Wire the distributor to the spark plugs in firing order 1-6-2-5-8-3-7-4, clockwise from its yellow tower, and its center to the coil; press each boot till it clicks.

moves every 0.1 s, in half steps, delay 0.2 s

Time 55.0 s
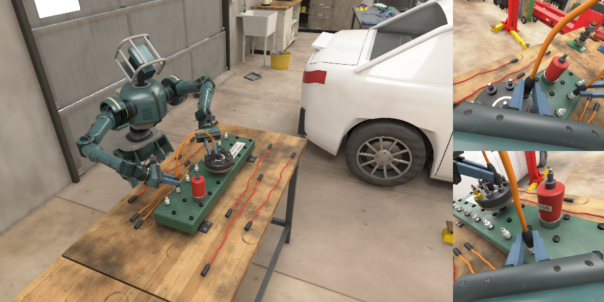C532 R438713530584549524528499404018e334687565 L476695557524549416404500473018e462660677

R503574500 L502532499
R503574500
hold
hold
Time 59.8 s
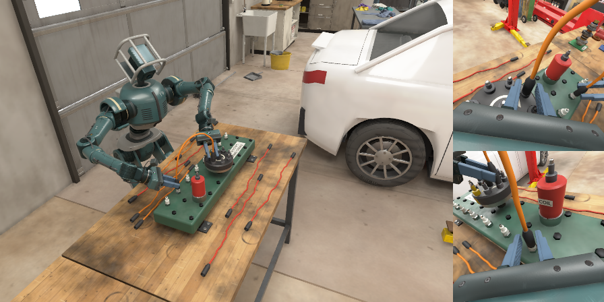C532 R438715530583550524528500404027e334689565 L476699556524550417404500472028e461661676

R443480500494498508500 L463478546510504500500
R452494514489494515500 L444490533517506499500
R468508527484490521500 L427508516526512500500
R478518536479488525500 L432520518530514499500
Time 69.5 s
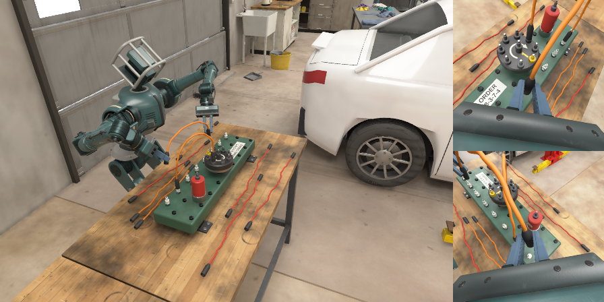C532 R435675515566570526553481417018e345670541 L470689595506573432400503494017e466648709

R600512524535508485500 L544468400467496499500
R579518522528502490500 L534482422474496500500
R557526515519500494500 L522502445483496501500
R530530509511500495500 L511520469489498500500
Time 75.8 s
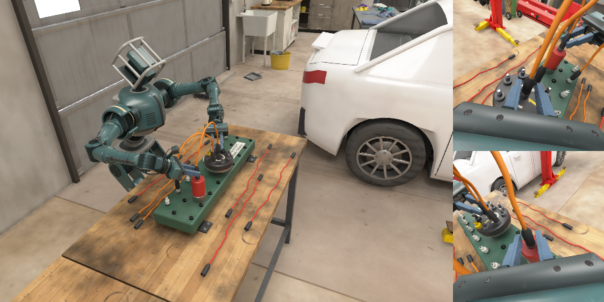C532 R461693520578550538543501410027e356678540 L482696568509550414401500490027e467664690

R449482479495498504500 L495480559504500498500
R438486477491496510500 L491482574510504498500
R439506481483492521500 L492498576518506496500e509472560
R449528488476488530500 L492518571524508496500e505480546
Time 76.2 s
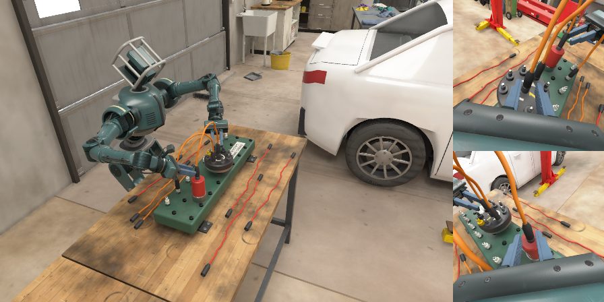C532 R455691518577552538544500410027e353677540 L481693574509551414401501490027e468661696

R453542492470486537500 L493530573533510495500
R450548496468484542500e503482503 L493536579536512493500
R445548498466484543500e499480503 L494534586538514492500
R442546501466484543509 L494534590540514491509
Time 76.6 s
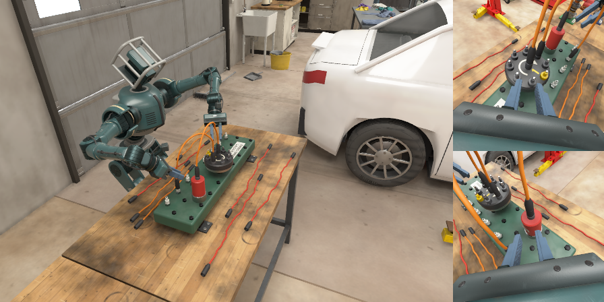C532 R444695515563571533551495414027e351675540 L479695590507564423400505495027e470656707

R437548506466486543500 L492534591540512491500
R436548513466486543500 L494534590540512491500e494480527
R433550523466486543500 L494536590542512490500e492478521
R432552534464486542500 L494538592544514490500e492480517
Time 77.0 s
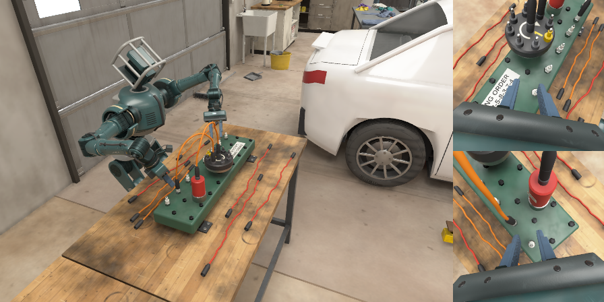C532 R432704515534592519562493422036e350672541 L478702608506582443401511507036e470653715

R434554549463486540500 L495542598546514491500e491482515
R440554563462484538500 L495542603548516490500e492484512
R455554577463484536500 L496544606550516489500e492484506
R472554586466486532500 L499546607553516488500e491486500
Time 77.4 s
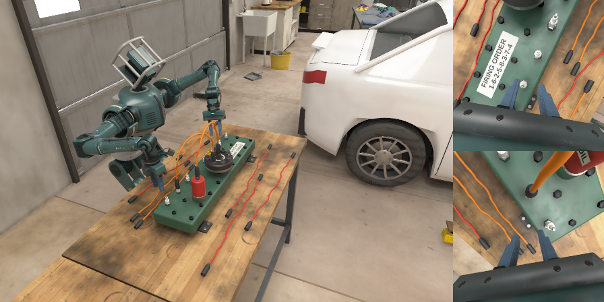C532 R418715522504600495571493430036e344673541 L477710628508595470403514520036e468649719

R492550591469486533500 L500548605553516488500e492490492
R503546591471488534500 L500550600554516489500e495492485
R496536585477492527500 L500550596552516488500e497496479
R480528579485494520500 L501548591550516489500e499500477
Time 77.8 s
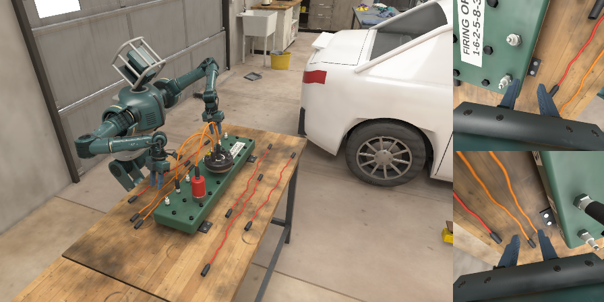C532 R411726539482593469580495440036e348673541 L476720650515599505407512536036e466646720

R466520567492496512500 L499542581544514490500e500502480
R462514558497498508500 L500534570538510492500
R468510542498500505500 L501526552528508494500
R481506526 L501516532518506496500e508514492
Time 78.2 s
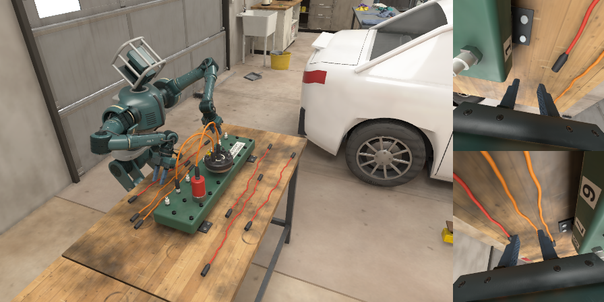C532 R408732555470584455583500445036e362670542 L476730669525590536413504549036e466646716

R490504513 L500508515
L500504504502500499500
hold
hold
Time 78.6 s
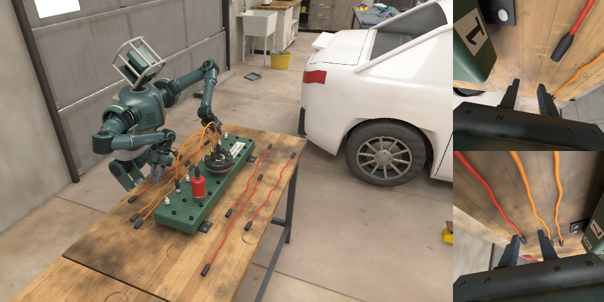C532 R403733561469583454583501445036e363670542 L476734677529583548415499553036e467648714

hold
B497496500
B491488500
B485479500
B481472500
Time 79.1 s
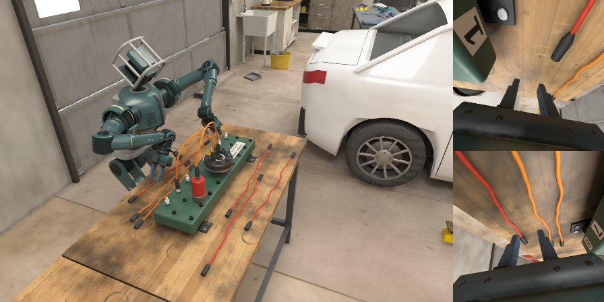C532 R403733561468583454583501445036e363670542 L476734677529583548415499553036e467648714

B479469500
B479470500
B481474500
B485480500
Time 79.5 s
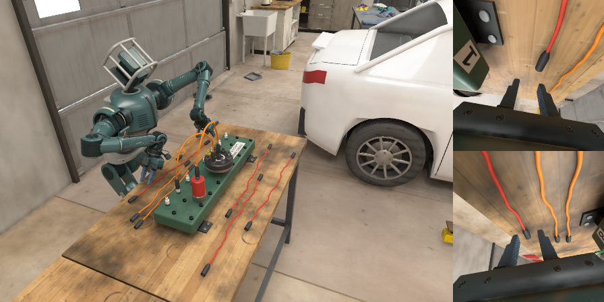C532 R392733555468583454583501445036e352670535 L465734670529583548415499553036e456648707

B492488500
hold
hold
hold
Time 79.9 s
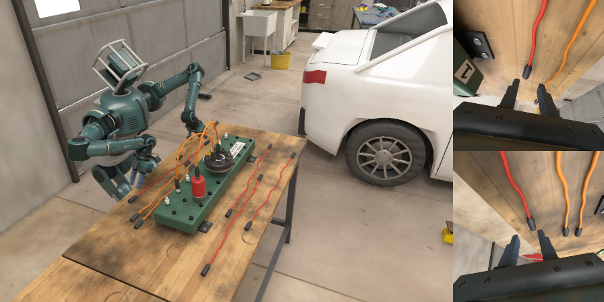C532 R382733549469583454583501445036e342670529 L455733664529583548415500553036e446648702

hold
hold
hold
R499510492503498497500 L504510505496500502500
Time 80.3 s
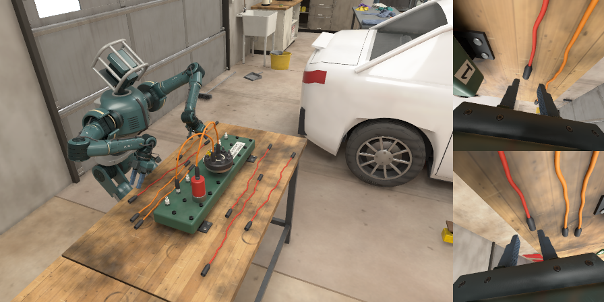C532 R383733549469583454583501445036e343670530 L456734665529583548415500553036e447648702

R495520483505496496500 L508522509493500503500e516526528
R491536474507496495500 L515536515492500506500e524542540
R491544469507496495500 L520546520492500506500e521544537
R491548474505496496500 L516546517e517540530
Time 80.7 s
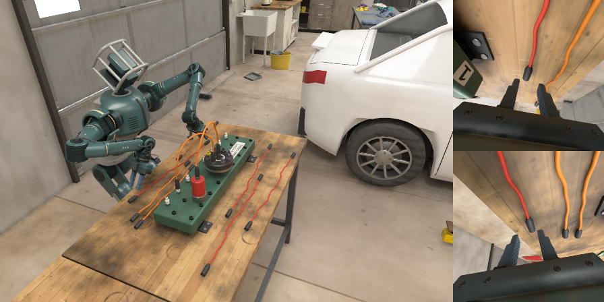C532 R382735547471585455584501446036e340671529 L457736666528584546415500553036e448650704

R492542482 L507540512e517544519
R496532491 L505530507e513534510
R498520495 L504522505
R499510498
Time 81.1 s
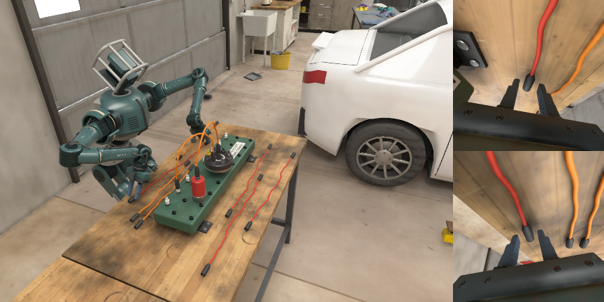C532 R380744542474587458585500448036e334676528 L460745669526587543415499553036e452660710

hold
hold
R500502500500500500464 L500504500500500500464
hold
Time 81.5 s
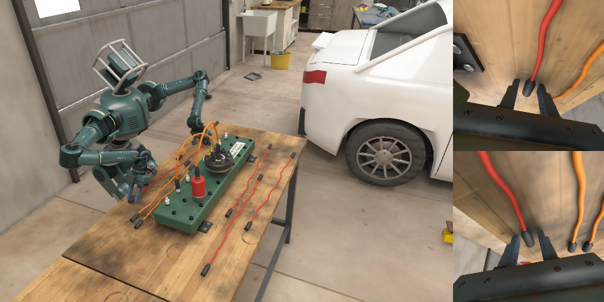C532 R380747542474587457585500448036e334677528 L460747669526586543415500553036e453662711

hold
L495502504
hold
hold
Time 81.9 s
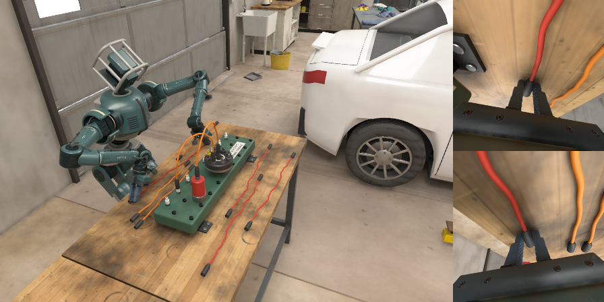C532 R380747541474587457585500448019e334677528 L461747669527586542415501553019e453662710

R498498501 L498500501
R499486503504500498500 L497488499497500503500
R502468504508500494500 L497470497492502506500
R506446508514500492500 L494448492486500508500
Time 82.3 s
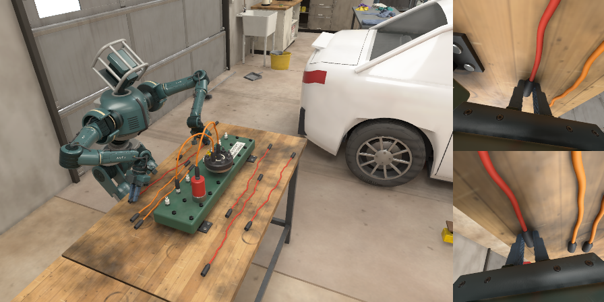C532 R380747542474587458585500448018e334677528 L460747669526587543415500553018e453662711

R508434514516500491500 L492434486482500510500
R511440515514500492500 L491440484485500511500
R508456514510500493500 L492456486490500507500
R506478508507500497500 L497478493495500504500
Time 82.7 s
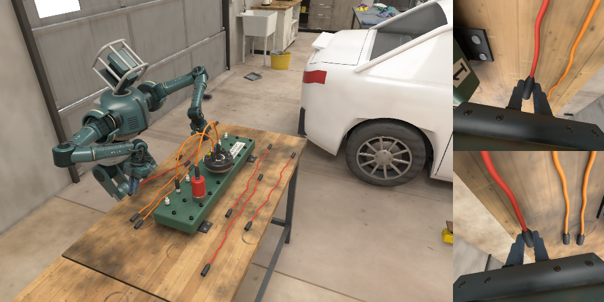C532 R381736544479592466585500448018e327676528 L459736667521592533415500553019e451658718

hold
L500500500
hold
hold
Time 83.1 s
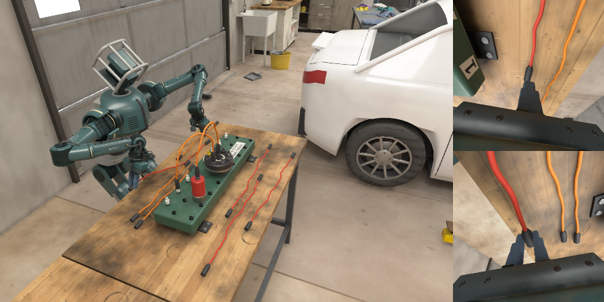C532 R382731545481594470585500448018e326675528 L458732666519594530415500553000e450656721

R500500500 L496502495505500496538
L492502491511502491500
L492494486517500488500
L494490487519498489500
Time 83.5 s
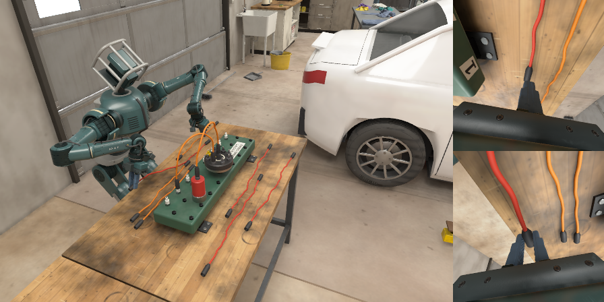C532 R382731545481593470585500448018e326675528 L457732665520592532415500553000e450656720

L496502491514498492500
L498520496
L500518500502500499500
L500508500
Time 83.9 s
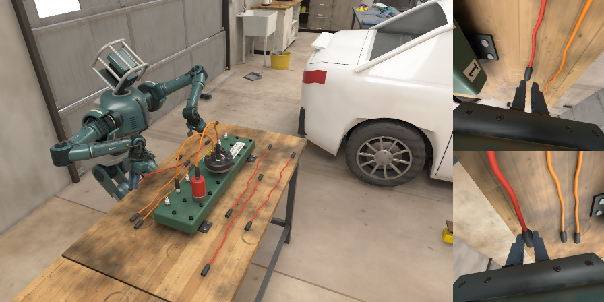C532 R382731545481594470585500448018e326675528 L456732663526587542415500553016e450654709

hold
hold
L506508508
L510520518500498500500
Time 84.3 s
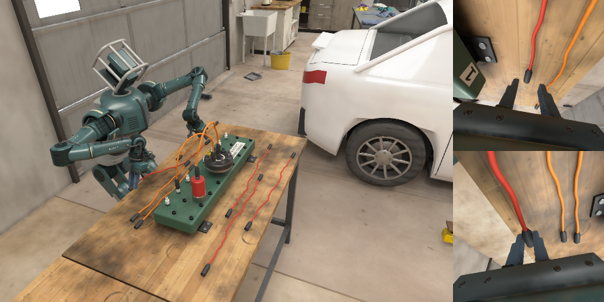C532 R382731545481594470585500448018e326675528 L456734663526587542415500553038e451656708

L516534528500496500500
L520544531500496500497
L518546525500496500500e507520512
L510544518e505518502
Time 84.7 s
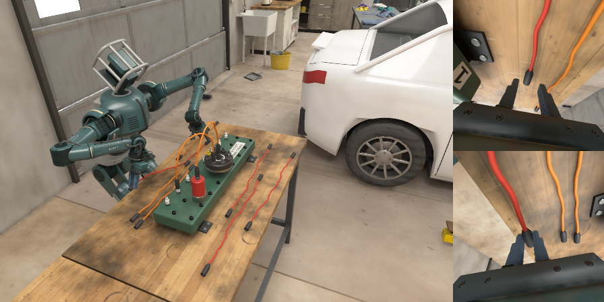C532 R382731545481594470585500448018e326675528 L459739667525587543414500551038e452658710

L506532508
L502522505
L502510504
hold
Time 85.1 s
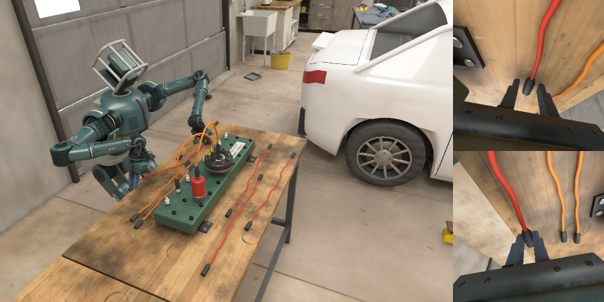C532 R382731545481594470585500448018e326675528 L461747670525587543413500550035e453662712

L501504502500500500465
hold
hold
hold
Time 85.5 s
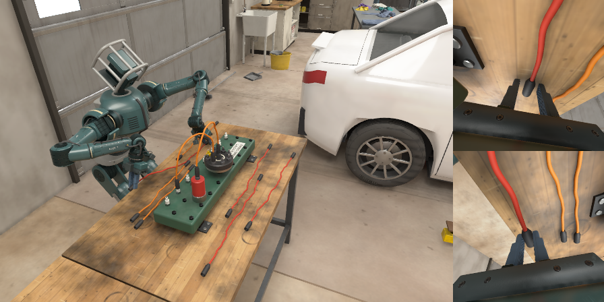C532 R382731545481594470585500448018e326675528 L461747670526587543413501550030e453663712

hold
hold
L496496502499500503500
L496482500495500504500
L494460492490500507500
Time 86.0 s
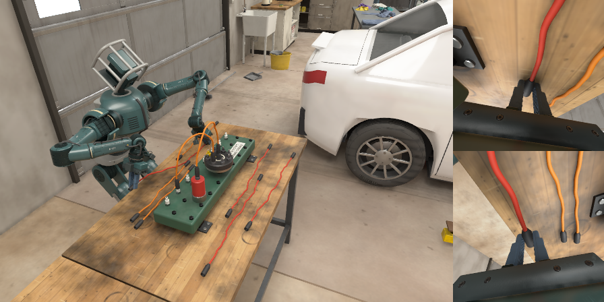C532 R382731545481594470585500448018e326675528 L461747670526587543413501550018e453663712

L490442482484500509500
L489438479484500509500
L489450479486500508500
L491468484492500506500
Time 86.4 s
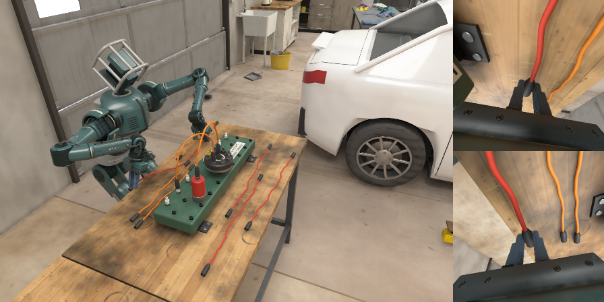C532 R382731545481594470585500448018e326675528 L460740669522590537413500550018e452660717

hold
hold
L500500500
hold
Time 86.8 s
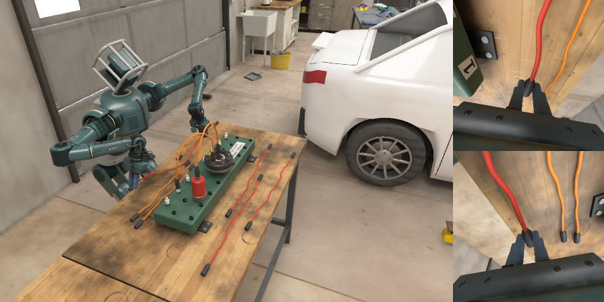C532 R382731545481593470585500448018e326675528 L458733666518593531413500550018e450657720

R507496501503502497500 L504498498496500502500e497494508
R521488504508504492500 L513492499488498503500
R546476506516508482500 L524484500476494506500
R574462509525510472500 L538476501464490512500
R593452512530514465500 L548470499454488516500
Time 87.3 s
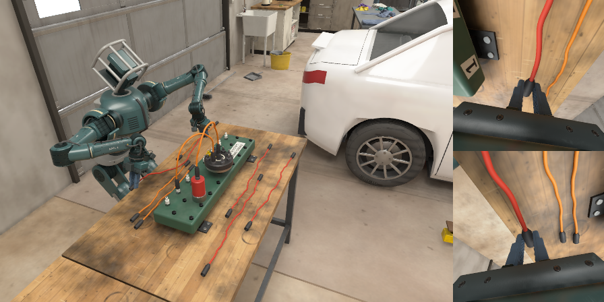C532 R384730545483595472585499447018e326675528 L459732666517594528413501550018e450657722

R601446512535516461500 L553466496450486515500
R608442516537518460500e520484502 L549464492449486514500
R611440524537518460500e525482502 L543464483447486514500
R612440536534518459500 L534466474447486514500
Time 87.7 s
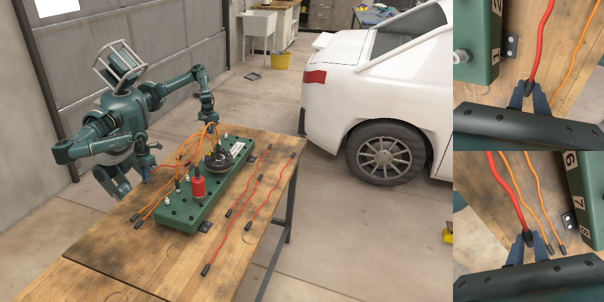C532 R402721547504600493578493438018e328673528 L468726666507600499409506541018e447662738

R614442551534518459500 L529468466449486514500
R618444560535518461500 L524466459451486513500e491520524
R619442562537518460500 L524464459452486515500
R617440558537518460500 L527458458452486515500
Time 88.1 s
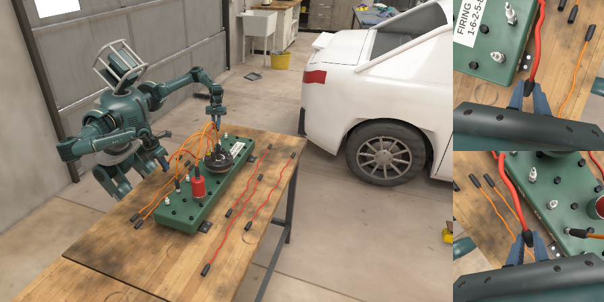C532 R425709555533593516567489426018e335670529 L476719661499593463405510529018e444668749

R617436553535518461500e550494509 L532452458451488517500
R612436547534518463500e553492512 L534448459453488516500
R601438541531516467500e549496511 L538448462456488515500
R583452529527512471500e542504510 L532456469462490512500
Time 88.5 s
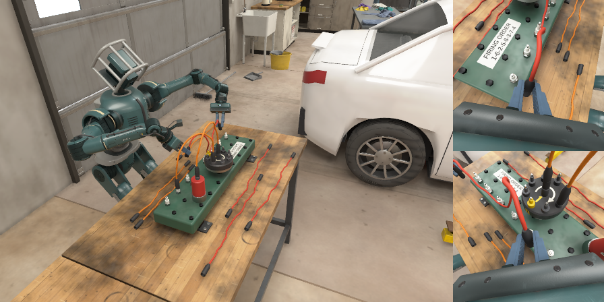C532 R450696567559574532554493416018e346669530 L482710652494575434402507517018e443673751

R562472521518508477500 L525476476472492510500
R539500514511506484500 L516500486481494506500
R518520505506504493500 L506518493
R503526503 L501522497
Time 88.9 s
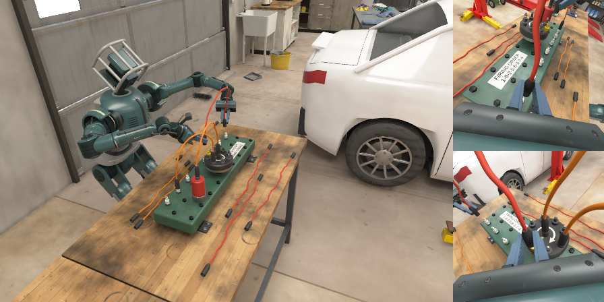C532 R468686573576553538545499411018e355669533 L489702646494553416400501508018e444677750

L499514498500500500500
hold
hold
hold
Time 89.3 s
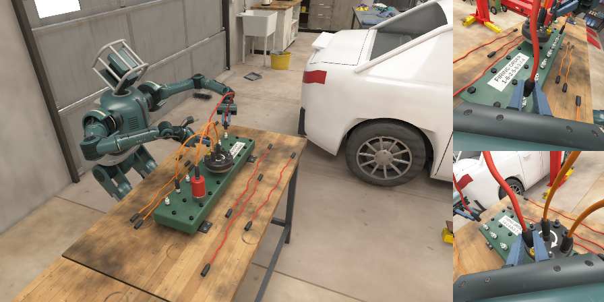C532 R470689574578550538544500410018e356671532 L490705645494550414400500507018e445680750

hold
hold
hold
hold
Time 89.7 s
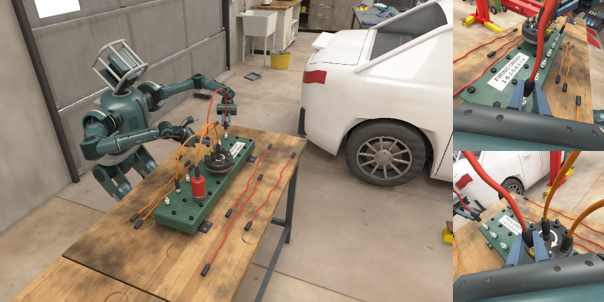C532 R470689574578550538544500410018e356671532 L489705645494550414400500507018e445680750

hold
hold
R499508498 L499508503
R499516498 L500516504
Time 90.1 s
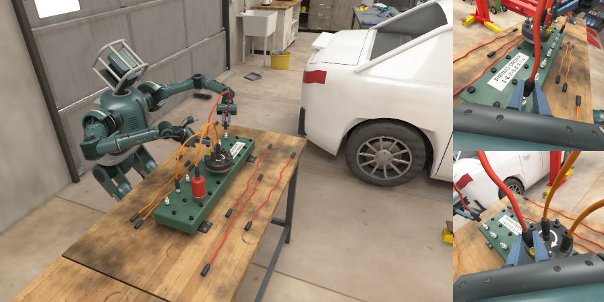C532 R470689574578550538544500410018e356671532 L489705645494550414400500507018e445680750

R499522498 L500522504
R500520500 L501520502
R500520500 L500520500
R500518500 L500518500
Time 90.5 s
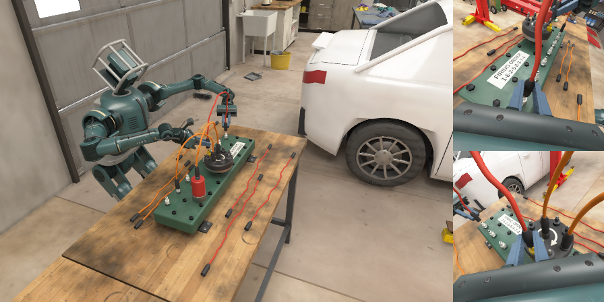C532 R470692574578550538544500410018e356672532 L489708646494550414400500507018e444681751

R500522500 L500520500
R500526500 L500526500e500504500
R500540500 L500538500e500506500
R502560499 L500556500
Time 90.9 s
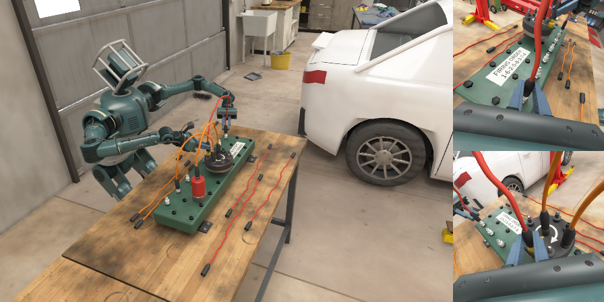C532 R470696574578550538544500410018e355674532 L489712646494550414400500507018e444683751

R501568497 L499558498
R502576499 L501566497
R502570499 L501564497
hold
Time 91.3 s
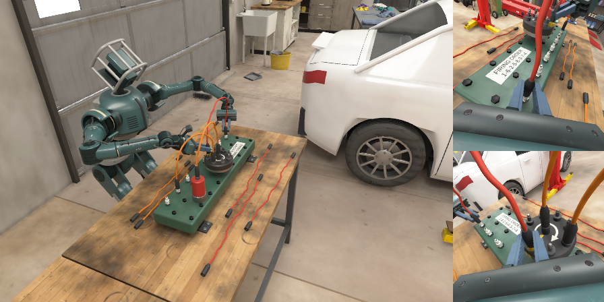C532 R470699574581545538543498410018e355676531 L489714646496546412400503506018e444685751

hold
hold
hold
R502544499e508492503 L501536497
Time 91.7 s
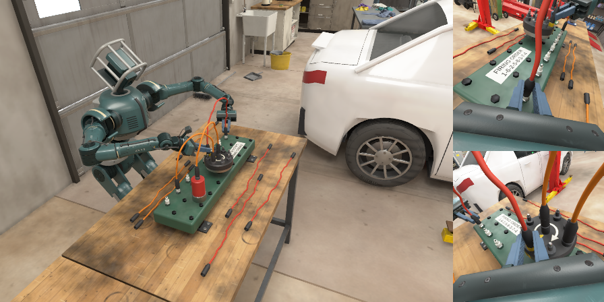C532 R470699574582543538543498410018e355677531 L489715646496545411400503506018e444686751

R502522499e506482504 L499518498
R499512498 L500508500
R499504498498500510510 L500502500505502502510
R499504498498500505509 L500502500505500502509
